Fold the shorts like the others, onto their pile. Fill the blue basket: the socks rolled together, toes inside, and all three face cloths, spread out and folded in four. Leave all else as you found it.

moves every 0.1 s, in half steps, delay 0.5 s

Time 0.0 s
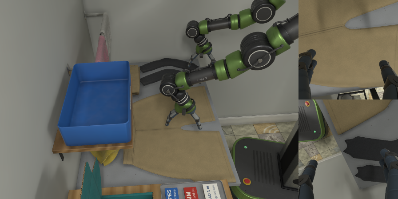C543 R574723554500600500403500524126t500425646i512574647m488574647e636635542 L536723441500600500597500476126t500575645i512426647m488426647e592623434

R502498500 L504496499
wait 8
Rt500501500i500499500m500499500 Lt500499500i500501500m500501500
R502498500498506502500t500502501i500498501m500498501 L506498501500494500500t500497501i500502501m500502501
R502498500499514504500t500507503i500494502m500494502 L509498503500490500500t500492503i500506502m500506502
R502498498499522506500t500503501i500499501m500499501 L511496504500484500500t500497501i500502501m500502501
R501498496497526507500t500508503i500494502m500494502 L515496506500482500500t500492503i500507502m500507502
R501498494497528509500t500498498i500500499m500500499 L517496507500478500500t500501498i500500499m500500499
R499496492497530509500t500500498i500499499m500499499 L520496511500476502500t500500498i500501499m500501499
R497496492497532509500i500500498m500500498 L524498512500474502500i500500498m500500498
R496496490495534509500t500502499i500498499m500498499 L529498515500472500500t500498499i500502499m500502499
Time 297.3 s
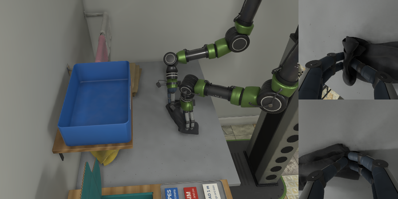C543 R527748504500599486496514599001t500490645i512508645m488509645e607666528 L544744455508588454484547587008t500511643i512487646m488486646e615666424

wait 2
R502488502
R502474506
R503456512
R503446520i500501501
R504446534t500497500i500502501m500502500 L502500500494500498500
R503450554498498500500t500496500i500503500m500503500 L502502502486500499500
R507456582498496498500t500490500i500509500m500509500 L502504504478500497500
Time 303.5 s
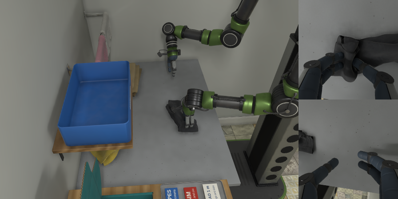C543 R531728548502598483487517598039t500471645i512528646m488528646e604665537 L543744462500600496483504598021t500520645i512481646m488482647e624667418

L497492526508502502500
L496492528520500503500t500499500
L499494518528500504500t500499500
L500498508534500506500
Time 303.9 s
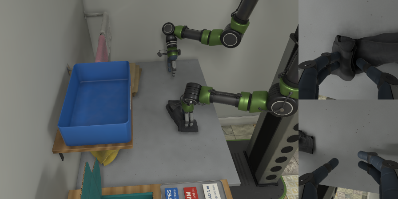C543 R530728548502598483487517598039t500471645i512528646m488528646e604665537 L543743464502599486485514598036t500527646i512474647m488474647e621667420

L502498500536500506500
L502492494530500504500
L503480490
L503470486
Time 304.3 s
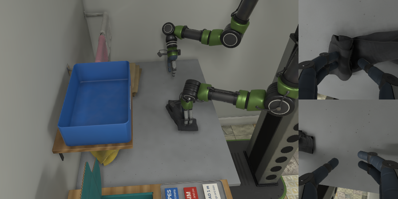C543 R530728548502598483487517598039t500471645i512528646m488528646e604665537 L542743468501600490485510598039t500528646i512473647m488473647e621667420

L505464484
L507466478502500502500
L508476467504500502500
L510488459t500501500
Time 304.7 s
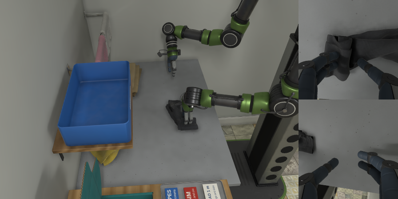C543 R531728548502598483487517598039t500471645i512528646m488528646e604665537 L542742468499600508485491599038t500528646i512473647m488473647e625667418

L509496455506500500500
L507498455506500500500i500499500m500499500
L507498454506500502500
L508498461
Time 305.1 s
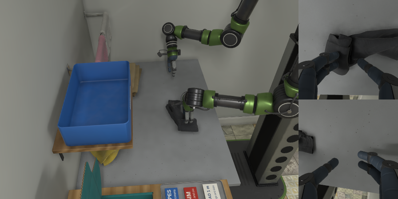C543 R530728548502598483487517598039t500471645i512528646m488528646e604665537 L542737466498599511485489598038t500528646i512473647m488473647e628667417

hold
hold
hold
hold
